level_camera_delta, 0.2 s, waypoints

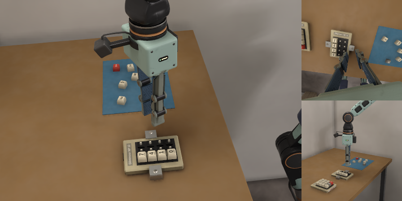R -19 509 563, 0 100 0, -50 0 87, 27. Base. Camera 590, -3 65 76, 100 4 0

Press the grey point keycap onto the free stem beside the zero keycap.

R505502564500455500500 B500500500
